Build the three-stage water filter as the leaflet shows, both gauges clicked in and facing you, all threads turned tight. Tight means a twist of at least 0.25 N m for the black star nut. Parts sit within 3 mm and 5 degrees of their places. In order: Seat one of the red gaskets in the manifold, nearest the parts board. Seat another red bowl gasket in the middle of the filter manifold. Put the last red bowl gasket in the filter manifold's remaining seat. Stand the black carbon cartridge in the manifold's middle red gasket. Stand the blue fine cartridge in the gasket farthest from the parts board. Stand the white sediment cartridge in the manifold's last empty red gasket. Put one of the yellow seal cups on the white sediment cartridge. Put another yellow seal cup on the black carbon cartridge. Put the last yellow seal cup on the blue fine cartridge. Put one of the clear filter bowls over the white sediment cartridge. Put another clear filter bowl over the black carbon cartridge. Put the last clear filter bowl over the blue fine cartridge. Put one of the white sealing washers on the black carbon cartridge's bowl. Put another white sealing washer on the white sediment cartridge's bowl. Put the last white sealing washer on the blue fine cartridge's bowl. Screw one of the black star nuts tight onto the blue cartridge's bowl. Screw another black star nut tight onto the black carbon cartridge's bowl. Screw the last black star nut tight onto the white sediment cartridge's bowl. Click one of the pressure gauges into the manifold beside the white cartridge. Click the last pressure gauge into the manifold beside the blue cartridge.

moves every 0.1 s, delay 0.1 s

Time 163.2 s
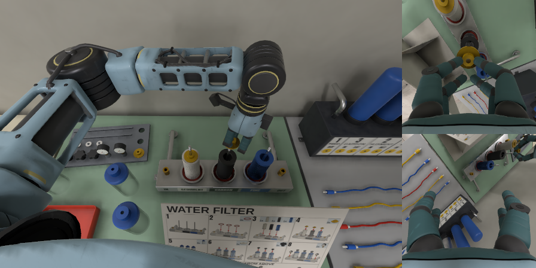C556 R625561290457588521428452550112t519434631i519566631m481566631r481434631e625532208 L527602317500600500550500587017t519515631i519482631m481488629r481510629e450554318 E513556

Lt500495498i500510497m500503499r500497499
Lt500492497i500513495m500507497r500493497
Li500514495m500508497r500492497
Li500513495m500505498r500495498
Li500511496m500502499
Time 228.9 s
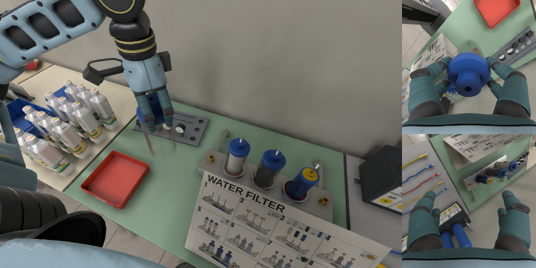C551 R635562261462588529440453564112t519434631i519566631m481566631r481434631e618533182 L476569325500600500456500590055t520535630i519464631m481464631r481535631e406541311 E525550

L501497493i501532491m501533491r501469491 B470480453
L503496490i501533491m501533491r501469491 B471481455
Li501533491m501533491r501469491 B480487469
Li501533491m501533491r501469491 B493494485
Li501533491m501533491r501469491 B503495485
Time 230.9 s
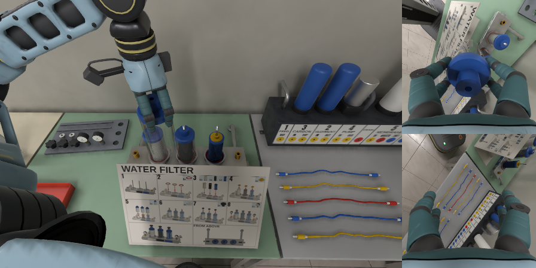C550 R635562262462588530440452564112t519434631i519566631m481566631r481434631e617534182 L476568325500600500456500590055t519535630i519464631m481464631r481535631e406541312 E525550

Li502533491m502533491r502469491
Li502533491m502533491r502469491
Li502533491m502533491r502469491
Li502533491m502533491r502469491
Li502533491m502533491r502469491
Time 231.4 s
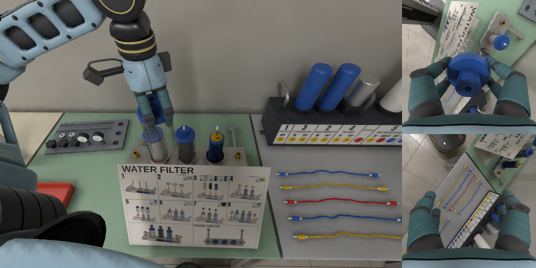C550 R635562262462588530440452564112t519434631i519566631m481566631r481434631e618533182 L476568325500600500456500590055t519535630i519464631m481464631r481535631e406541312 E525550

L501499500500499500500i502533491m502533491r502469491
L505499505500497500500i502533491m502533491r502469491
L513499511500494500500i502533491m502533491r502469491
L524499521500489500500i502533491m502533491r502469491
L534500529500485500500i502533491m502533491r502469491
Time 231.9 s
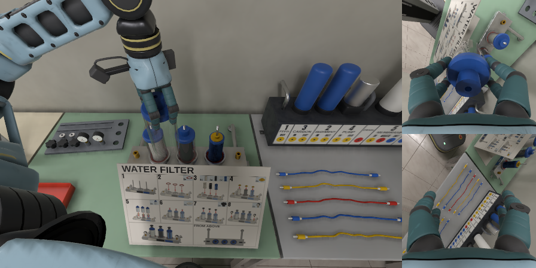C550 R635562262462588530440452564112t519434631i519566631m481566631r481434631e618534182 L479568327500600500452500588055t519535630i519464631m481464631r481535631e408541313 E525550

L543500536500482500500i502533491m502533491r502469491
L548499540501479499500i502533491m502533491r502469491
L551499542501478499500i502533491m502533491r502469491e553490521
L551499542501477499500i502533491m502533491r502469491e555489517
L551500542501478499500i502533491m502533491r502469491e558490514
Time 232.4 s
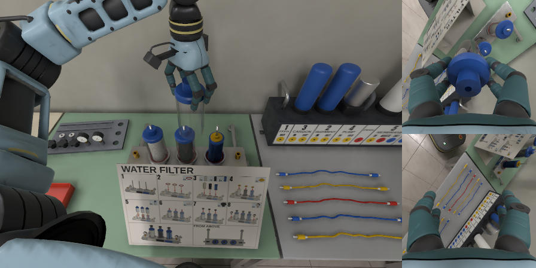C550 R635562262462588530440452564112t519434631i519566631m481566631r481434631e617533181 L494568341500600499433501574055t519535630i519464631m481464631r481535631e424538322 E525550

L549504541502479499500i502533491m502533491r502469491e556494510
L541515534502482499500i502533491m502533491r502469491e548501508
L530526526502486500500i502533491m502533491r502469491e534507505
L517528515i502533490m502533490r502469491e518510503
L507524507501496499500i502533490m502533490r502469491e507509502
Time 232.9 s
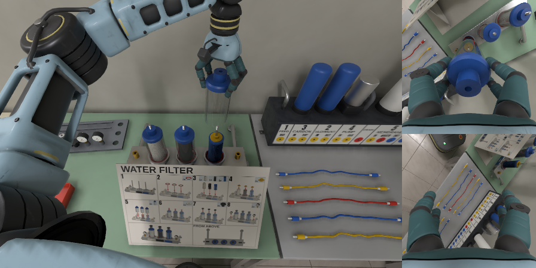C550 R635562262462588530440452564112t519434631i519566631m481566631r481434631e617533181 L514574357499600499415500552055t519535630i519464631m481464631r481535631e444537327 E525550

L501515502i502533491m502533491r502469491
Li502533491m502533491r502469491
Li502533491m502533491r502469491
Li502533491m502533491r502469491
Li502533491m502533491r502469491
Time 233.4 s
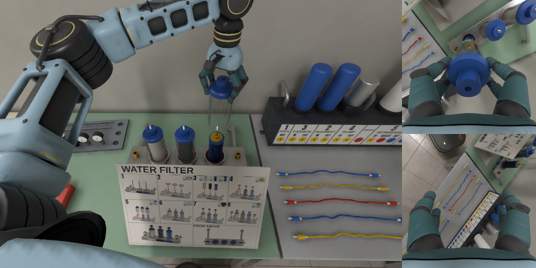C550 R635562261462588530440452564112t519434631i519566631m481566631r481434631e617533181 L515579359500600500413500550055t519535630i519464631m481464631r481535631e446539328 E525550

Li502533490m502533490r502469491
Li502533490m502533490r502469491
Li502533491m502533491r502469491
Li502533491m502533491r502469491
Li502533491m502533491r503469491
Li503533490m503533490r503469491
Li503533490m503533490r503469491
Li503533491m503533491r503469491
Li503532491m503533491r503469491
Li503533491m503533491r503469491
Li503533490m503533490r503469491
L498499499i503533490m503533490r503469491
L497499499i503533490m503533490r503469491
Li503532491m503533491r503469491
Lt499481496i503532491m503533491r503469491
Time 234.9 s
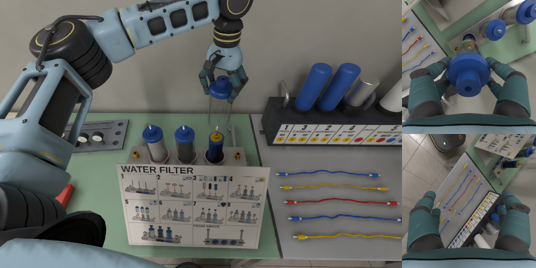C550 R635562262462588530440452564112t519434631i519566631m481566631r481434631e617533181 L515579359500600500413500550055t519535630i519464631m481464631r481535631e446539328 E525550

Li503533490m503533490r503469491
Li503533490m503533490r503469491
Li503533490m503533490r503469491
L498501499i503532491m503533491r503469491
L498507499501500499500i503532491m503533491r503469491
L497516499i503533491m503533491r503469491
L497528499i503533491m503533491r503469491
L497539499i503533491m503533491r503469491
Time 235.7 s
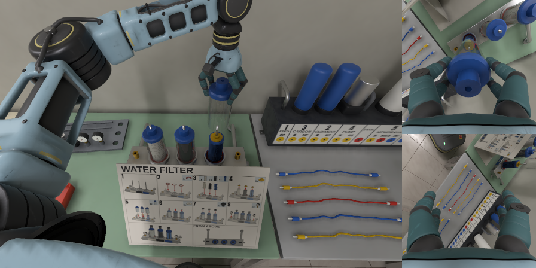C550 R635562262462588530440452564112t519434631i519566631m481566631r481434631e617533181 L515581359501600501413500550055t519535630i519464631m481464631r481535631e445540328 E525550

L498548499i503532491m503533491r503469491
L498552499i503532491m503533491r503469491
L499554499i503533491m503533491r503469491e499520501
L498553499i503533491m503533491r503469491
L498548499i503533491m503533491r503469491
